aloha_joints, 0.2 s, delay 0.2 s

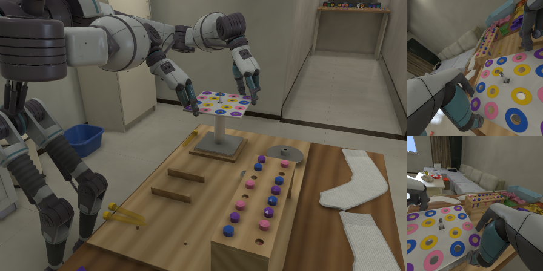R joints 122 20 -99 123 49 -102 148, 635 88 187, 25 26 -93, 77 -64 3, 36, tips 20 19 153, 21 96 154, 9 56 78. L joints 87 55 -50 107 67 -68 1, 773 253 188, 11 9 -99, -76 65 -3, 32, tips 20 -22 153, 21 -93 154, 8 -56 79. Torso joints 412. Base. Camera 1095 -751 571, -39 80 -45, 90 44 -1
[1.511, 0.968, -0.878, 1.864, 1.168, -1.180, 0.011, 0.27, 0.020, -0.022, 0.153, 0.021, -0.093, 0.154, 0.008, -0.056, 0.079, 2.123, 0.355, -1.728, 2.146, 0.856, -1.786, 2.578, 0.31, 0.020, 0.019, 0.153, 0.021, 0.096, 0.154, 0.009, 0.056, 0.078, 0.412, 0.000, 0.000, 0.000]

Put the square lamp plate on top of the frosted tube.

[1.503, 0.966, -0.878, 1.870, 1.169, -1.173, 0.021, 0.14, 0.031, -0.040, 0.150, 0.023, -0.076, 0.151, 0.008, -0.056, 0.079, 2.118, 0.354, -1.729, 2.140, 0.846, -1.782, 2.580, 0.18, 0.028, 0.038, 0.151, 0.023, 0.078, 0.151, 0.009, 0.056, 0.078, 0.412, 0.000, 0.000, 0.000]
